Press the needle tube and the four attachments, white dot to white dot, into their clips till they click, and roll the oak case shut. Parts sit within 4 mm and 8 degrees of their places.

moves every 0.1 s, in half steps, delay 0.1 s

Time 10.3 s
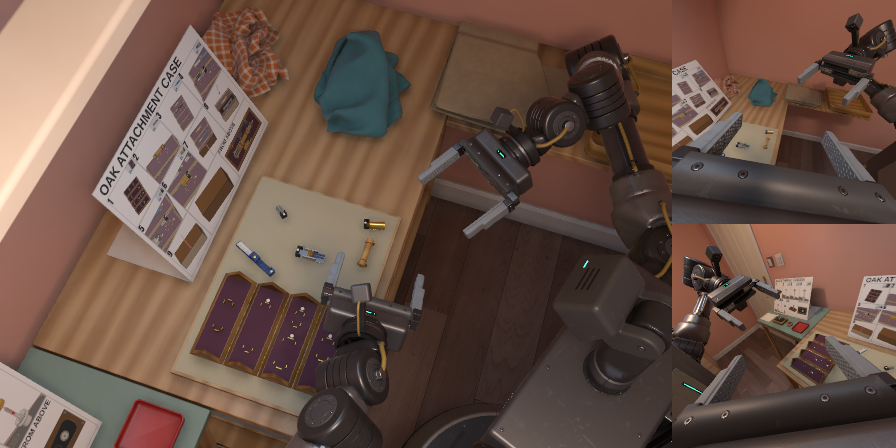C561 R543764406421533448448510585110e620776487 L518762379521537591596508475110e468748266

hold
B500500504
B500500514
B500500529
Le507490491 B500500544
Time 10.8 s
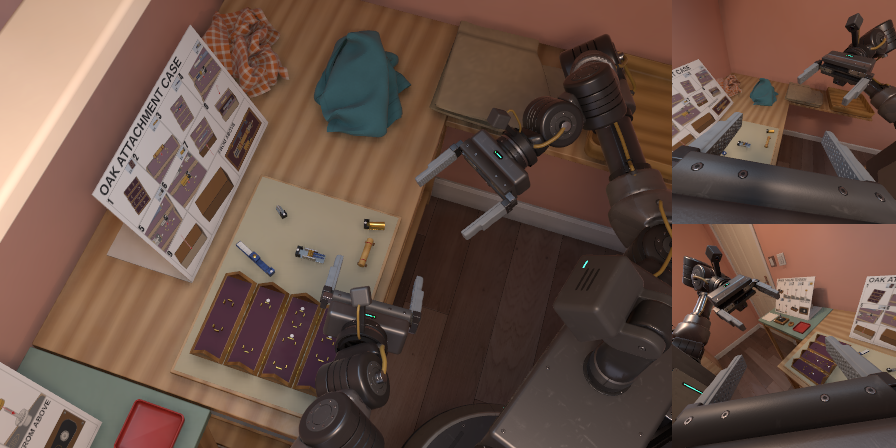C561 R542764404423533446446510583110e618776487 L518762377518537591597508477110e469748264

R497500495 L498500496 B500500556
L499498494e513486487 B500500565
Le511488489 B500500571
B500500576
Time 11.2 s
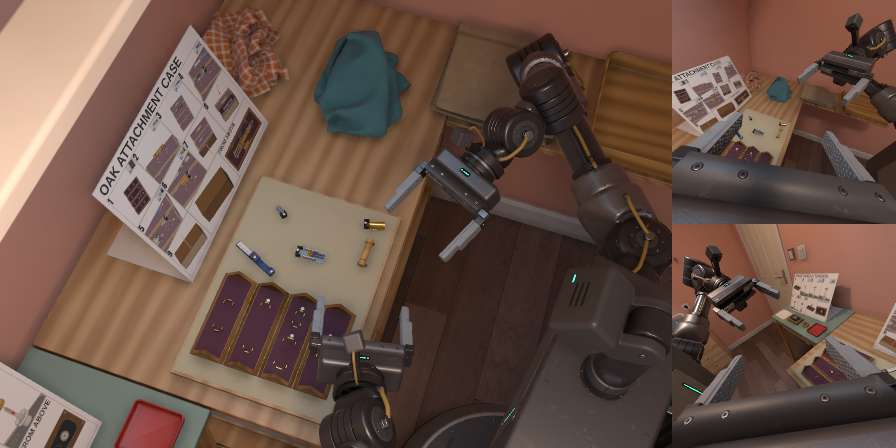C561 R530764392433533434433510573110e594776487 L511762361503537593599508494110e482746243

B500500576
L498500499 B500500573
B500500568
B500500559
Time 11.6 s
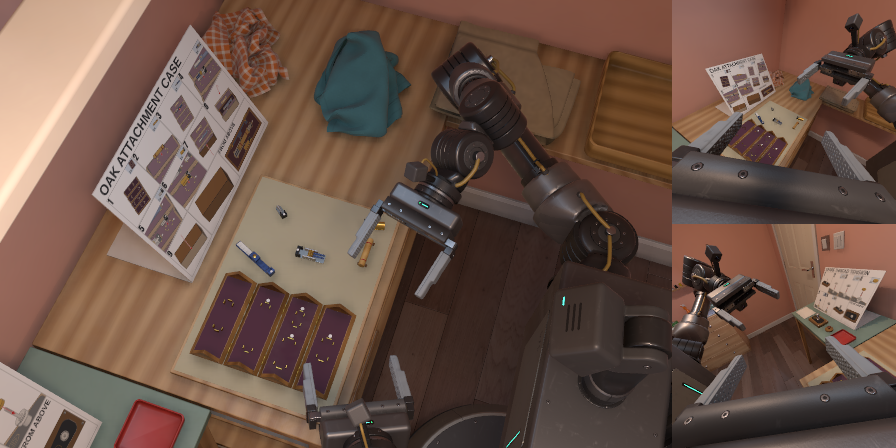C561 R520764376447533422420510559110e561776480 L507762342485537592599508513110e506745217

B500500549
B500500535
L502500504e489506507 B500500521
R500500503 Le485510506
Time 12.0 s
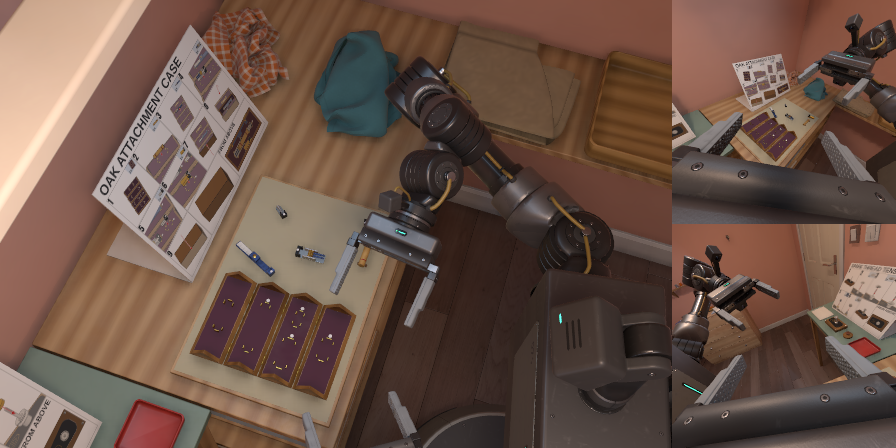C561 R514764362459533415412510546110e539776472 L507762326471537588596508528110e524745204

R501500506 L499500504e478518508
L499500504
hold
hold
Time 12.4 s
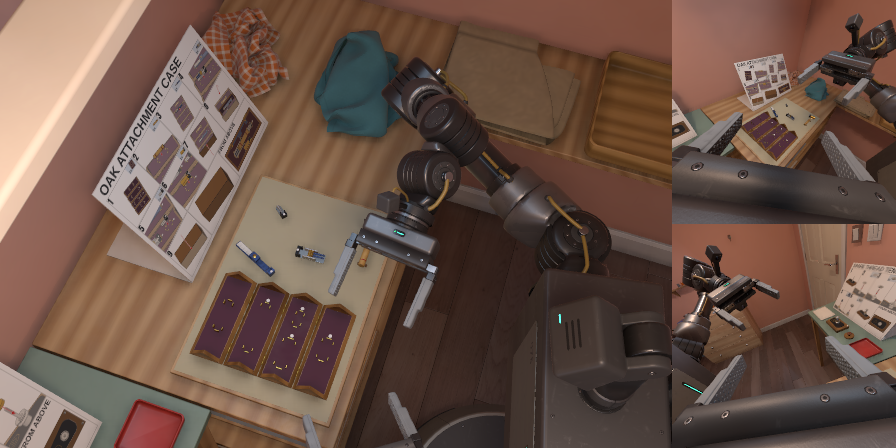C561 R514764362460533414411510545110e538776471 L507762326471537588596508528110e522748204

hold
R494512511503500500460
R486526527504498498460
R478550554507498498460
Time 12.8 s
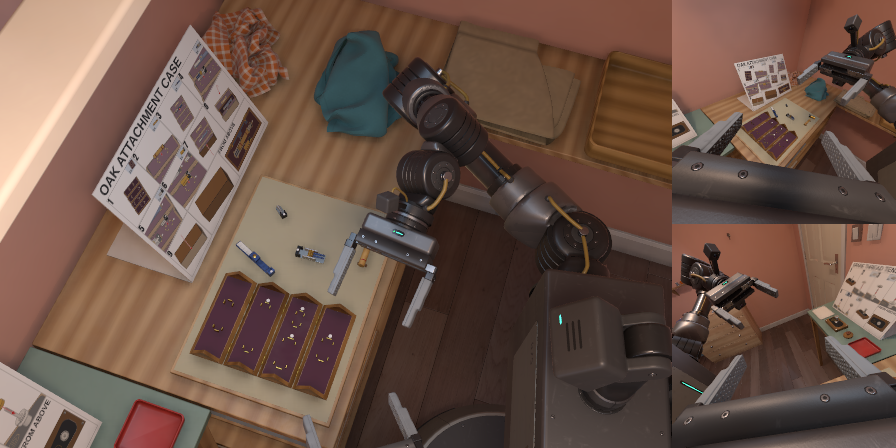C561 R513765363460534415411509545102e539777472 L507762326471537588596508528110e522748204

R473566570510496497460
R480566568510496497460
R487554556508498499466
R491546547508498499500
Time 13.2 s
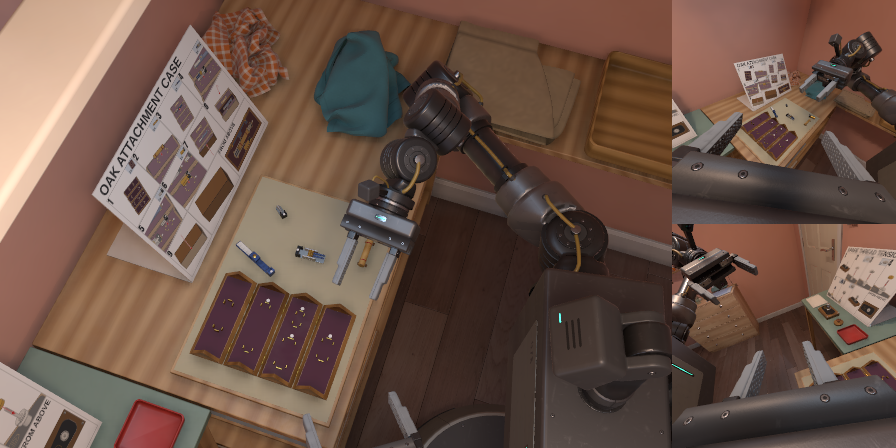C561 R509778376463539416410508544045e549788479 L507762327471537588596508528110e522748204

R493546545508498499500
R497564562510496497500
R505580575512496497500
R517590579515496497500
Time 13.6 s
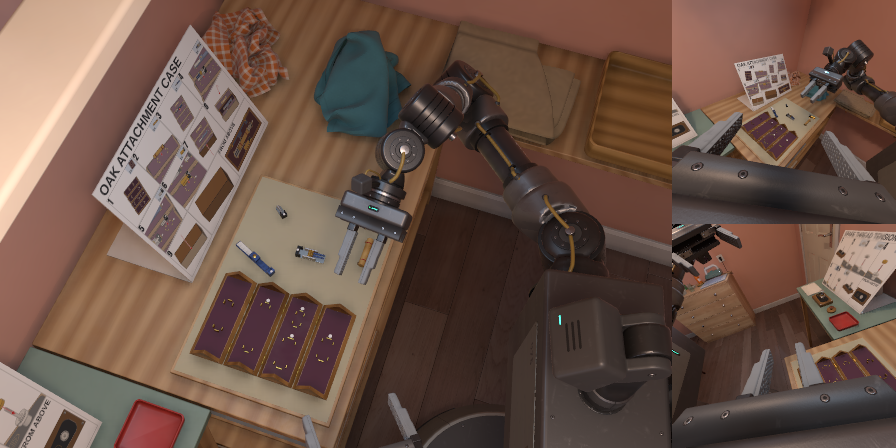C561 R508789388465545418409507542032e560794485 L507762326471537588596508528110e522748204

R528590571515496497500
R533590564514494498500
R533590562514494498500
R526590564515494497500
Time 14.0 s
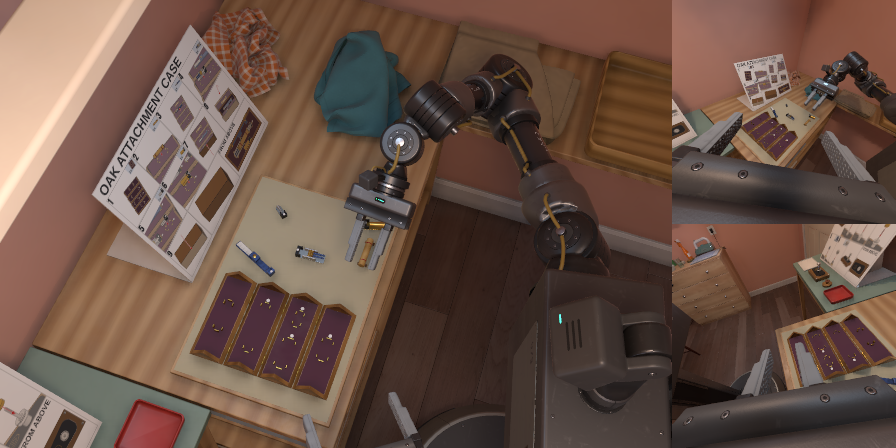C561 R514808402469553421408504539032e579796491 L507762326471537588596508528110e522748204

R516590571515496497500
R507590575515494497500
R505590578515494497500
R505592575515494497500
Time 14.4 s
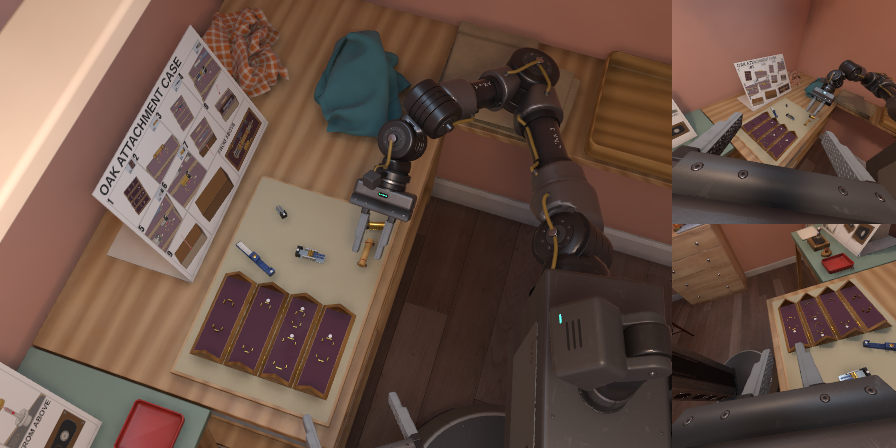C561 R517826416473562426407502536032e592794493 L507762326471537588596508528110e522748204

R504590572514496498500
R501584557511496499500
R502578542508498499500
R501558524506500499500
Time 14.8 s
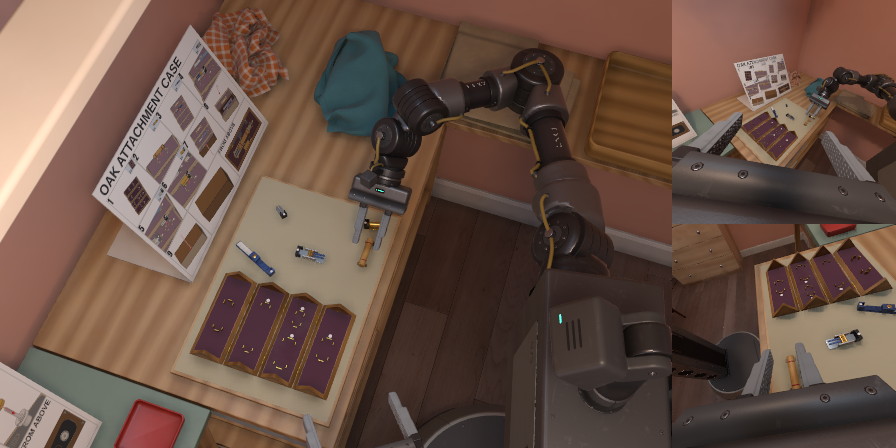C561 R518844430476568430405500532032e596794493 L507762326471537588596508528110e522748204

R500538513
R499518504503500500500
hold
hold
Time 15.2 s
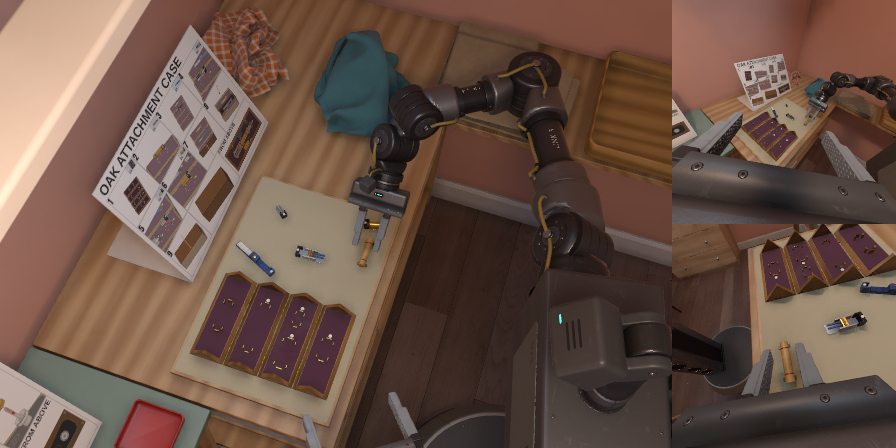C561 R518851432477569432405500532032e596796493 L507762326471537588596508528110e522748204

hold
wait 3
R501514496
R502526494500498500500
R502532494
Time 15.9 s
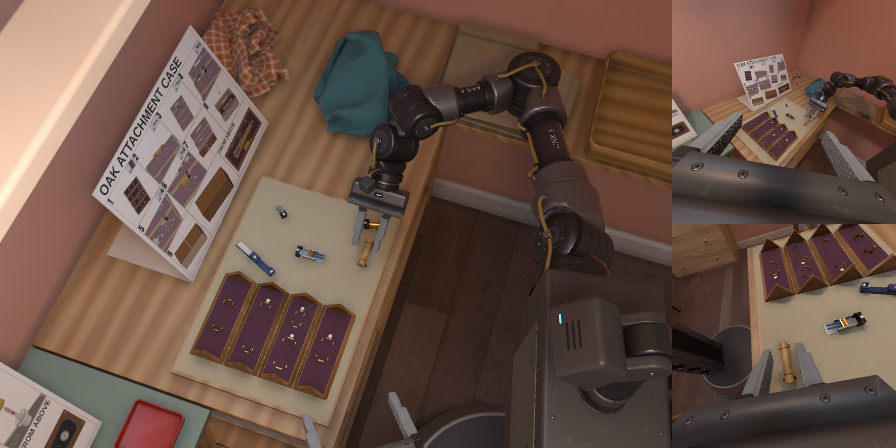C561 R518852432477570432405500532032e595797493 L507762326471537588596508528110e522748204

R501530498
hold
R500506500
R500500500
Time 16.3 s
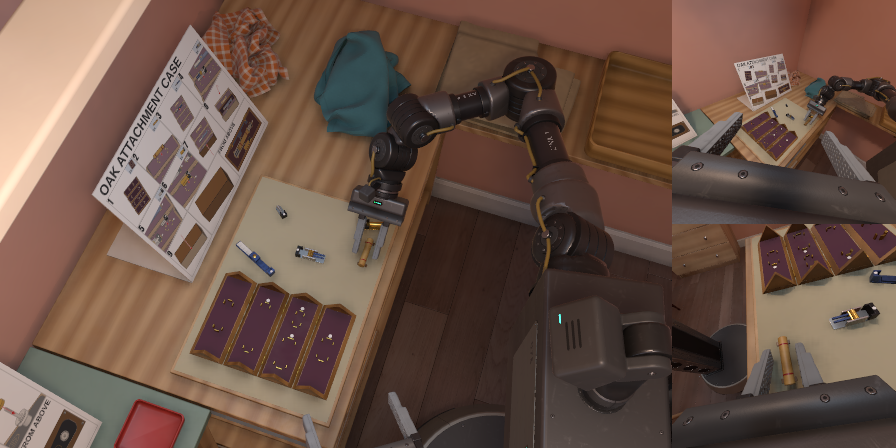C561 R518858431477570432405500532032e595799492 L507762326471537588596508528110e522748204

hold
hold
R500500500500500500468
hold
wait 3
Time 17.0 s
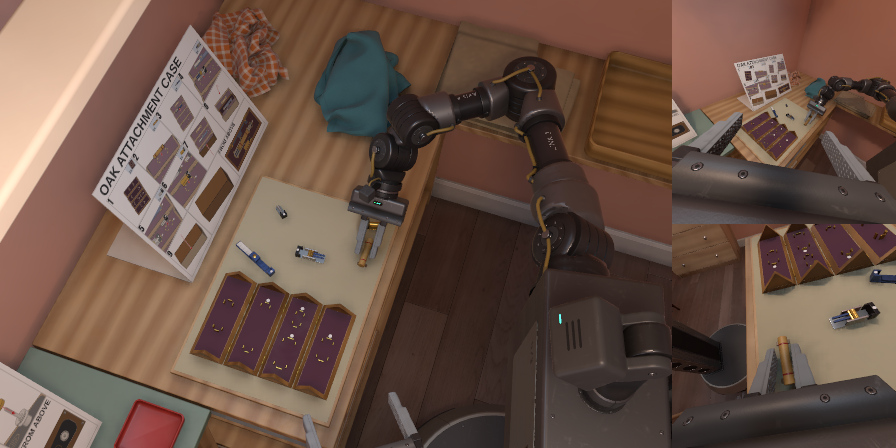C561 R518858432477570432405500532014e595799492 L507762326471537588596508528110e522748204

hold
R500494500
R498484499
R492466497
